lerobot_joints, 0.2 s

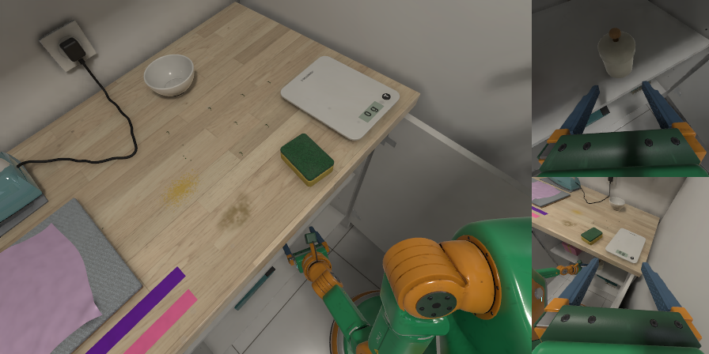R joints 93 39 -27 121 -78 88 20, 317 -20 1120, 41 76 -50, 90 -41 11, 80. L joints -30 2 19 85 -141 8 -29, 290 318 571, 73 24 -64, 32 -95 1, 80. Torso joints 684. Camera -5 335 1434, 50 7 -86, -1 -100 -9
{"right_j1.pos": 93.1, "right_j2.pos": 39.5, "right_j3.pos": -27.2, "right_j4.pos": 121.2, "right_j5.pos": -78.2, "right_j6.pos": 88.3, "right_j7.pos": 20.3, "right_grip.pos": 100, "left_j1.pos": -30.3, "left_j2.pos": 1.9, "left_j3.pos": 19.1, "left_j4.pos": 85.5, "left_j5.pos": -140.7, "left_j6.pos": 8.2, "left_j7.pos": -28.5, "left_grip.pos": 100, "t1.pos": 683.5}

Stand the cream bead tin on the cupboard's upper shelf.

{"right_j1.pos": 93.1, "right_j2.pos": 39.5, "right_j3.pos": -27.3, "right_j4.pos": 121.1, "right_j5.pos": -78.3, "right_j6.pos": 88.4, "right_j7.pos": 20.3, "right_grip.pos": 100, "left_j1.pos": -36.2, "left_j2.pos": 2.2, "left_j3.pos": 17.0, "left_j4.pos": 89.4, "left_j5.pos": -138.7, "left_j6.pos": 5.8, "left_j7.pos": -28.4, "left_grip.pos": 100, "t1.pos": 683.5}
